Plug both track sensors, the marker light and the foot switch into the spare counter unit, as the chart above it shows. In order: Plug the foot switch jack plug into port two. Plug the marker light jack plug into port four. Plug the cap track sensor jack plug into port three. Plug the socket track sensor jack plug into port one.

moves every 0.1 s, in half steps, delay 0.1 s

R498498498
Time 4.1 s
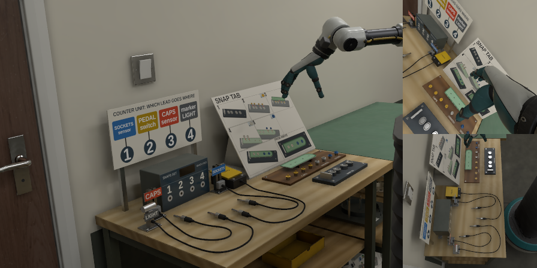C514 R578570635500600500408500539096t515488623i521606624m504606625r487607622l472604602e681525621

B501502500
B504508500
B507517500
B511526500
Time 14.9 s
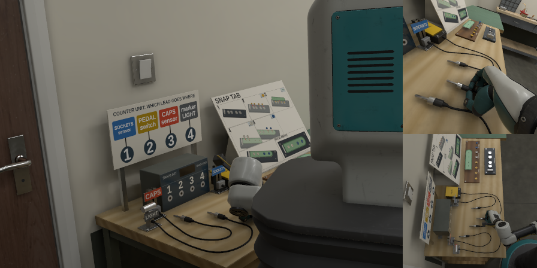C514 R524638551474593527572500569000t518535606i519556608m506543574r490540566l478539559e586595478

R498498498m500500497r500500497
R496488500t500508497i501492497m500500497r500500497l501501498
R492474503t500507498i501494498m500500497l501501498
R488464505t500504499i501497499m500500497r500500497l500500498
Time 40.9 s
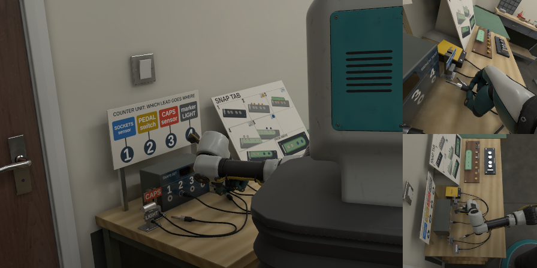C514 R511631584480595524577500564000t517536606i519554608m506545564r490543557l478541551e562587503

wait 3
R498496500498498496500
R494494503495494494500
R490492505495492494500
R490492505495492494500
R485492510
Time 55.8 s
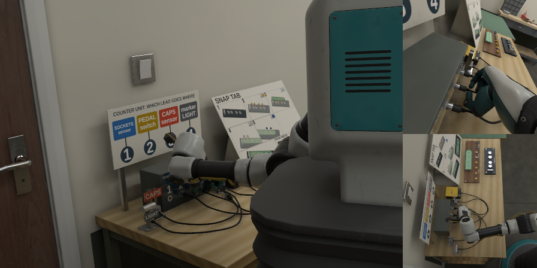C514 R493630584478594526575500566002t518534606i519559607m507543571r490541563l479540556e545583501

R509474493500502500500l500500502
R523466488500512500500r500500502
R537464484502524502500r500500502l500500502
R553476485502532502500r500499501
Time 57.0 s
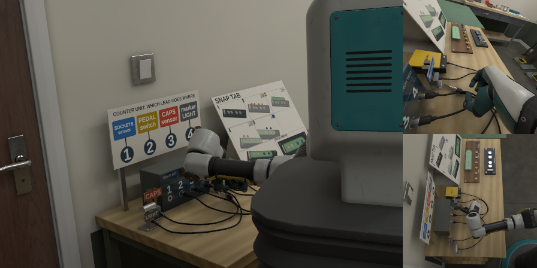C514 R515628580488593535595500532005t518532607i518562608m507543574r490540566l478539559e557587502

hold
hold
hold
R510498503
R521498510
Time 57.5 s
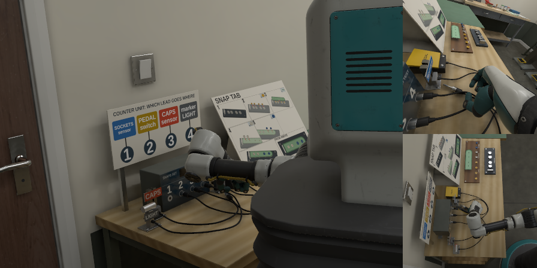C514 R515628580488593535595500532005t518532607i518562608m507543574r490540566l478539559e557587502

R530498517
R534498519
R534502521
R530512517500502500500
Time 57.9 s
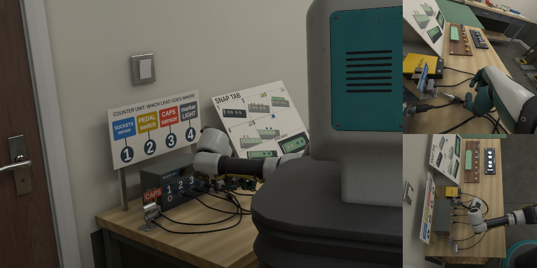C514 R522629584488593535595500532005t518532607i518562608m507543574r490540566l478539559e564586505

R511520511
R492526501
R473516493
R462506486
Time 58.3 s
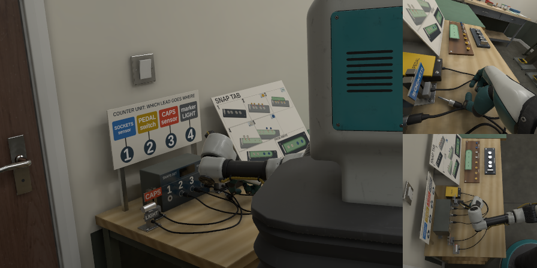C514 R522634585488593535595500532005t518532607i518562608m507543574r490540566l478539559e561586505

R458500484
R462502486
R477508492
R490516497
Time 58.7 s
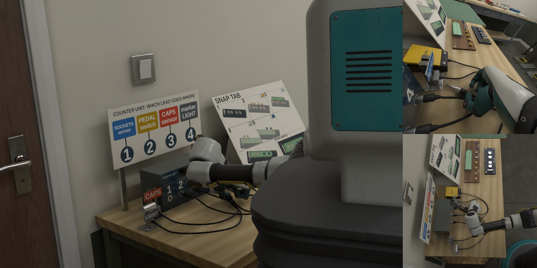C514 R514635583488593535595500532005t518532607i518562608m507543574r490540566l478539559e554585503

R500516500
R502510498
R502504496t499500500
Rt499500500
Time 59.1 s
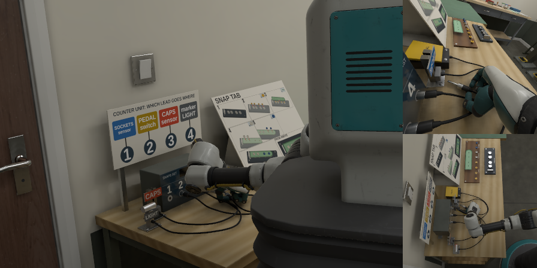C514 R514637584488593535595501532005t519533606i518562608m507543574r490540566l478539559e553585503

R502502498500500498500
Rt498500500
hold
Rt499504501i501494500
hold
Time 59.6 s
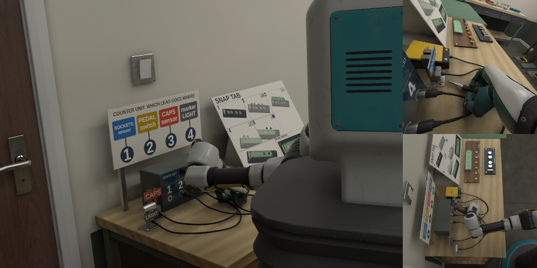C514 R514637584488593535595500532005t518533606i518562608m507543574r490540566l478539559e552585503

Ri500494500
Rt499503500i501494499
Rt499500499i500497498
Rt499505497i501494496m500500498r500500498l501500498
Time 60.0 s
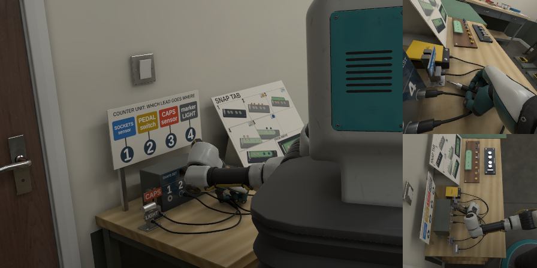C514 R514637584488593536595500532000t519535607i519556609m507543574r490540566l478539559e552585503

Rt500509495i502490494m500500497r500500497
Rt500510495m500500497r500500497l501500497
R502496496m500500497r500500497
R502486498500500500500m500500497r500500497l501500498
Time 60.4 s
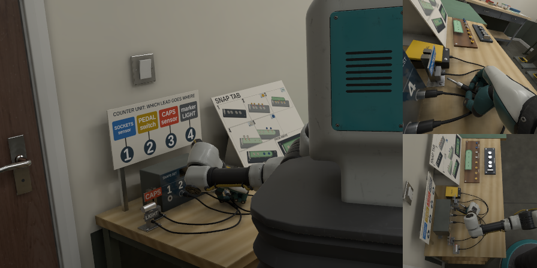C514 R514637584488593535595500532000t519535606i519553607m507543571r490540563l479539556e552585503

R500472498m500500497r500500497l500500498
R500460498m500500497r500500497l500500498
R493448489500494500500
R481436476500484498500t501509496i502492496m500500497r500501497l500501498
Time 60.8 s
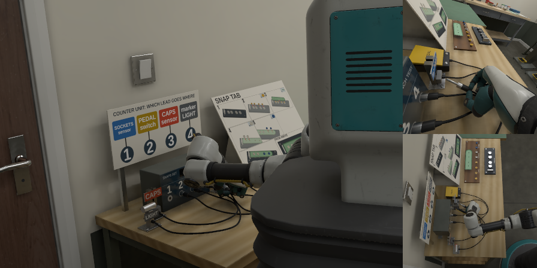C514 R513631583488593535594500533000t518536606i519553607m507543567r490540559l479539554e554585503

R467440455498476498500
R453460432496470498500
R446486419496466496500t501509496i496493496m500501498r499501499l500501498
R441496417496464496500
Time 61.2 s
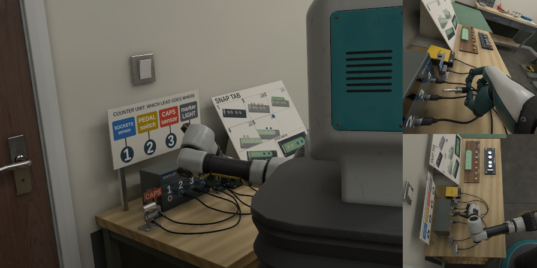C514 R506623573483594530588500548000t517537606i525552607m507543565r490541557l479541552e555588499

R438504420496466496500
R436514426498472498500t502509496i499491495m500501499r500502499
R442526448498480498500
R460532484
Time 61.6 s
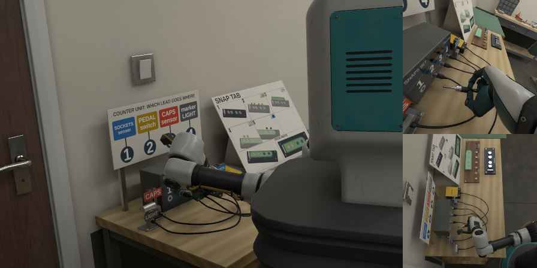C514 R493625558479595524575500566000t516537606i522553608m507545563r490542556l478541551e550591485

R475530507
R485518514
R491506509
R492498505
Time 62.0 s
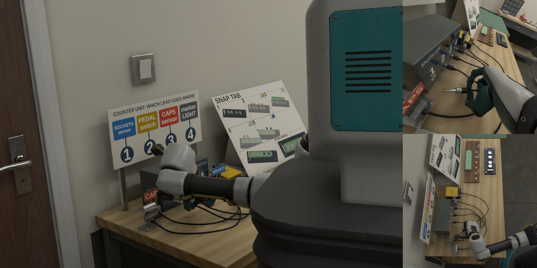C514 R487631559479595523573500568000t516537606i523552608m507545563r490543556l478541551e544589484

R496494502
hold
hold
hold
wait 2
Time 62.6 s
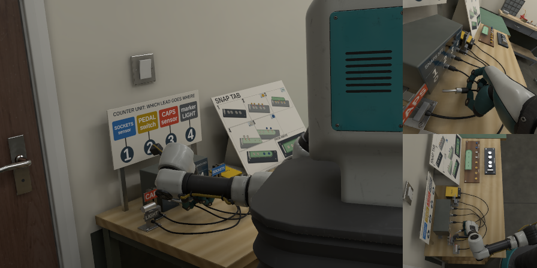C514 R487631560479595523573500568000t516537606i523552608m507545563r490543556l478541551e544589485

hold
R500498496500502500500t503508496i497493495
R500498496500506500500t503506497i497494496
R500496496500510500500
R500494498500510500500t502505498i501494497
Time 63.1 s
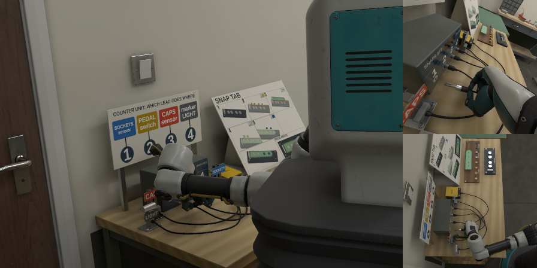C514 R487631559480595523575500566000t516537606i519553608m507545563r490543556l478541551e543589485

R500496498500508500500
R500496498500506500500t502505498i501495497m500500501
Rr500500501l500500501
Rt502504498
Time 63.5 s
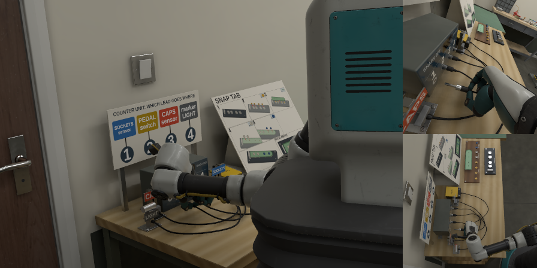C514 R486631559481595524579500562000t516536606i519553609m507545563r490543556l478541551e541588485

Rm500499501
Rm500499502r500499501l501500501
hold
Ri501496498
hold
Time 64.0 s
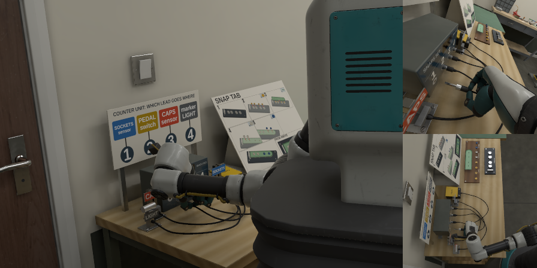C514 R486631559481595524579500562000t517536606i519553608m507544565r490542558l479541552e541588486

R498496500500498500500r500500501
R492496505500494498500
R489494511500492498500
R485494514
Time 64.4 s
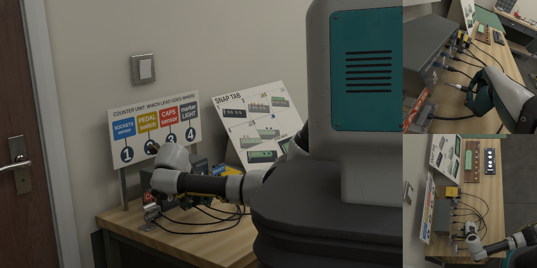C514 R486631560481595524578500563000t517536606i519553609m507544565r490542558l479541552e541587486

R485494512
R489496509
R489496507500500500500
R489496507
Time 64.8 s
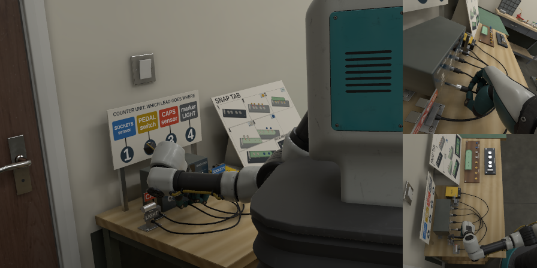C514 R483631563481595523576499565000t517536606i519553609m507544565r490542559l479541552e537585488

R489496509
R487496511
R491496507
R494494503
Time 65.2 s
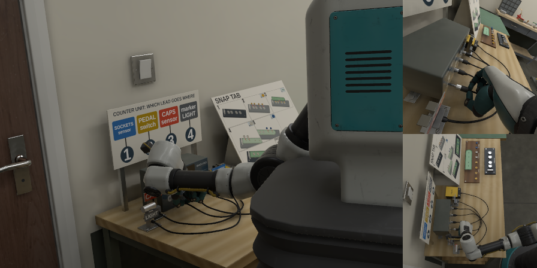C514 R481631565482596523576499565000t517536606i519553609m507544565r490542559l479541552e535583490

hold
hold
R496496500t502507497i501493496m500500501l500499501
R494496503t502510496i502490494r500500499
R492494503t502511495m500501499l500500499
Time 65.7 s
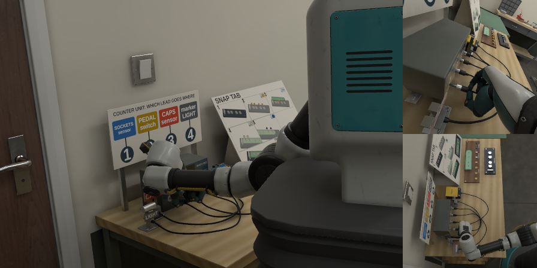C514 R480631566482596523576499565000t516536606i519553609m507544566r490542559l479541553e534583490

R492494505m500501498r500501498
R488496505m500501498
R487496507m500500498r499501498l500501499
R485492508
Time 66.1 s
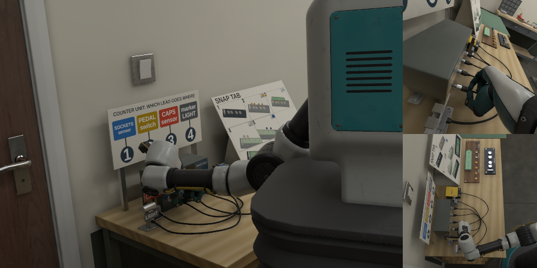C514 R479631566482596523576499565000t516537606i519553609m507545564r490543557l478541552e532581491

R481492510
R479494512
R477492514
R476492517
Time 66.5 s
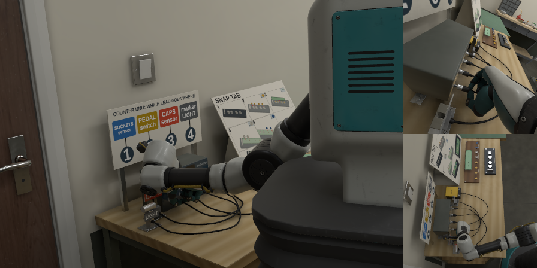C514 R477631568482596523577499564000t515538605i519554609m507545563r489543556l478542551e530579492

R481496512
hold
hold
R496494500
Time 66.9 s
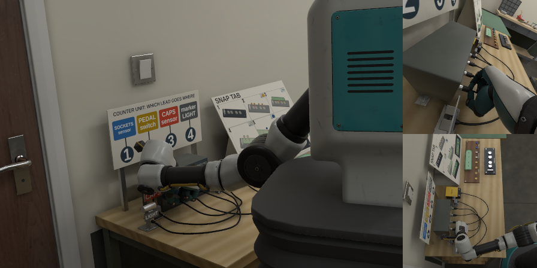C514 R476631569482596523577499564000t514538605i519554609m507545563r489543556l478542551e529578493

R504494498
R508496495
R507496493
hold
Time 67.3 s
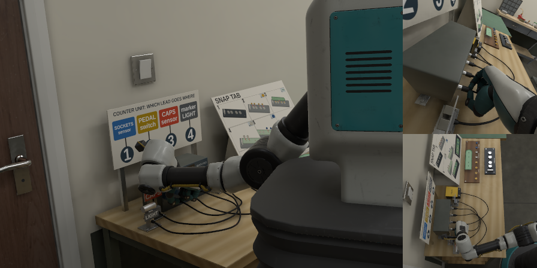C514 R476631569481595523576499565000t515537606i519554609m507545563r489543556l478542551e530580492

R505496493
hold
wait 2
Rt502507496i502493494m500500501r500500501
R505496493t500498500i499505498m500499505r501498504l500500502
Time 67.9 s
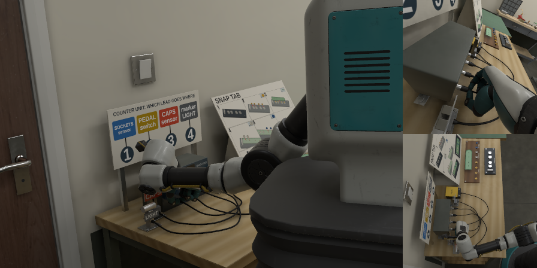C514 R477631568481595523576499565000t517537606i519553609m507545563r489543556l478542551e531580492

R505494493t499486501i498519499m499499509r501497508l501497505
R505492493t498481501i496520500m499501508r500499505l501496506
R503488494t498484501i497518500m500500506r500500503l501498506
R505482493t499491500m500500504r500500502
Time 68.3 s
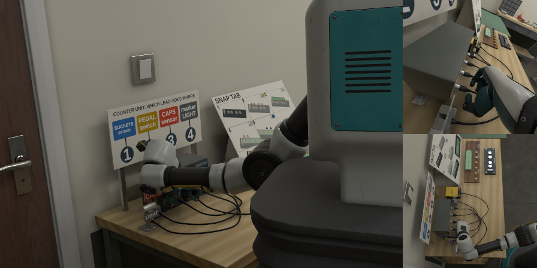C514 R478630568481595523576499565021t516522607i517571608m506545571r490541563l479538557e532581492

R507476491t500497499m500499502r500499503
R511466489t501499499i500501500r500500502
R522454480r500500502
R533442469
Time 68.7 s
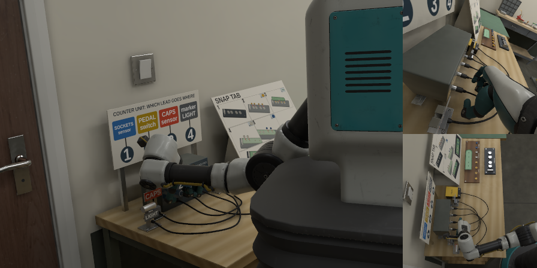C514 R479625566481595523576499565028t516517607i516577607m506544574r490540565l479539559e535583490

R548434455
R557428446
R564428441
R561438444
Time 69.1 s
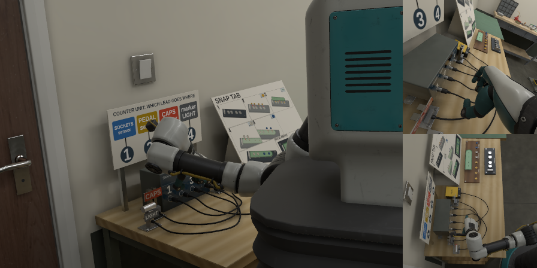C514 R489612557481595523576500565028t516517607i516577607m506544574r490540566l479539559e544589485

R546454457
R529468471
R513482487
hold
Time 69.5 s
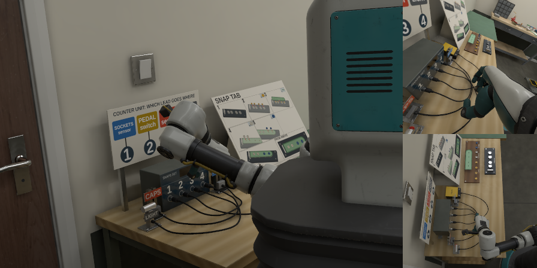C514 R497603549481595523576500565028t516517607i516577607m506544574r490540566l479539559e548591481

hold
hold
hold
hold
